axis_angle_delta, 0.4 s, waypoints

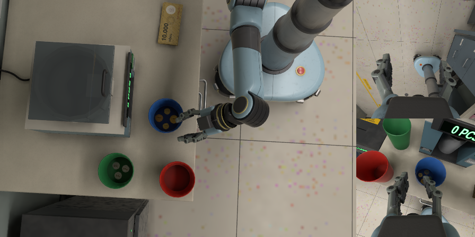R 442 -426 116, 16 -65 -74, -94 -34 10, 37. L 615 241 136, 0 0 -100, 0 -100 0, 104. Camera 532 -443 1135, -11 0 -99, -6 100 1

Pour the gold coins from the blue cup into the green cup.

right position: 0.7 -3.0 -4.4; rotation: -0.01 -0.35 0.94 0.1
left position: 0.0 0.0 0.0
